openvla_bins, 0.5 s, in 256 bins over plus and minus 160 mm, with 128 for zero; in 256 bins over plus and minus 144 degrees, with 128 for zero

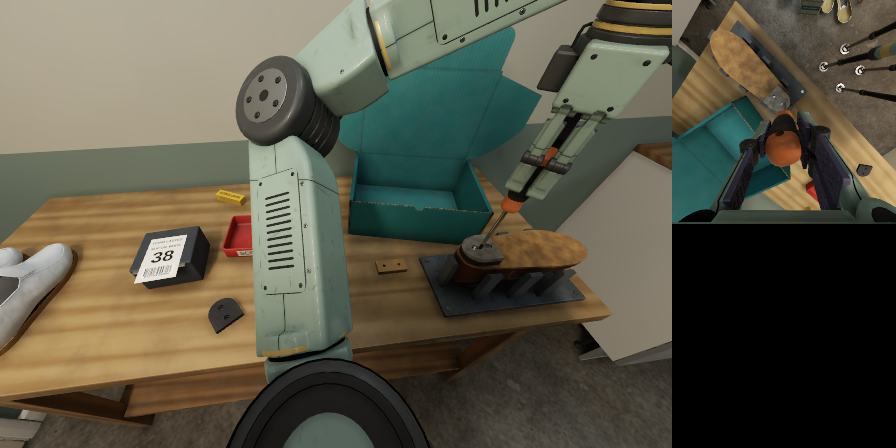R 266 -67 325, 2 68 74, -63 58 -51, 33. Base. Head -4 46. Camera 499, 0 -69 -72

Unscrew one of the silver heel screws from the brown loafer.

130 127 131 129 161 164 50 128 128 128 128 128
